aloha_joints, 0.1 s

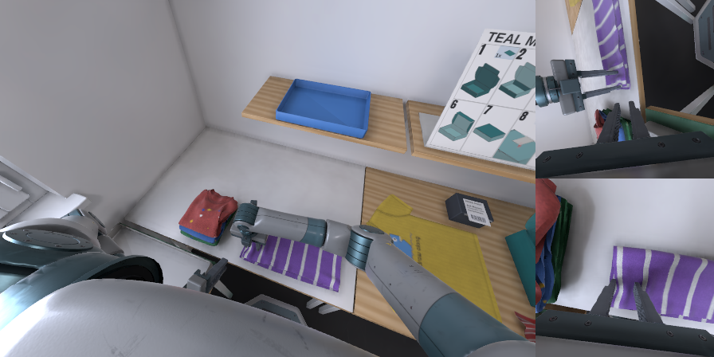R joints 44 -5 -94 87 44 -88 93, 364 169 798, 0 0 -100, 2 -100 0, 41. L joints 21 51 -121 132 -55 -94 21, 248 234 856, 79 -7 -61, -61 1 -79, 20. Torso joints 881. Base. Head 18 52. Camera 124 25 1599, 58 19 -79, 31 -95 0
[0.358, 0.886, -2.115, 2.298, -0.952, -1.645, 0.366, 0.16, 0.768, -0.087, -1.641, 1.516, 0.767, -1.541, 1.621, 0.32, 0.881, 0.000, 0.000, 0.000, 0.315, 0.909]

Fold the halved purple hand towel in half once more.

[0.358, 0.886, -2.115, 2.299, -0.952, -1.645, 0.366, 0.16, 0.780, -0.087, -1.628, 1.546, 0.779, -1.570, 1.633, 0.32, 0.881, 0.000, 0.000, 0.000, 0.315, 0.909]
